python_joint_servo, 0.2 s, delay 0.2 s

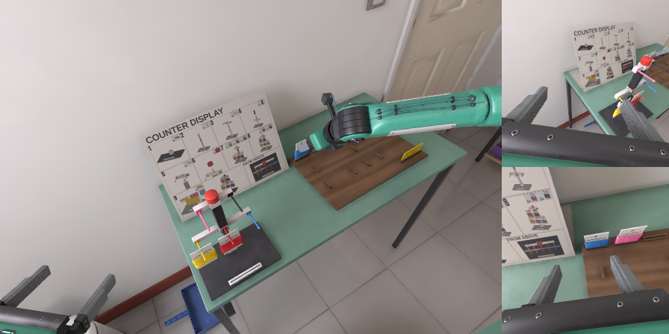R joints 94 47 -100 108 54 -63 67, 686 -208 944, 63 6 -77, 9 -100 0, 73. L joints 7 46 38 131 -97 83 -12, 479 409 1101, 79 -46 -40, -53 -84 -9, 110. Torso joints 576. Base. Camera 196 164 1515, 64 -21 -74, -42 -90 -11
right.servo_j([1.645, 0.827, -1.744, 1.893, 0.948, -1.097, 1.170])
right.gripper.move(0.073)
left.servo_j([0.120, 0.809, 0.659, 2.295, -1.693, 1.448, -0.211])
left.gripper.move(0.110)
torso.move(0.576)
base.move(0.000, 0.000, 0.000)

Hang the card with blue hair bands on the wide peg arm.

right.servo_j([1.595, 0.793, -1.774, 1.713, 0.951, -0.973, 1.084])
left.servo_j([0.120, 0.809, 0.661, 2.296, -1.692, 1.448, -0.211])
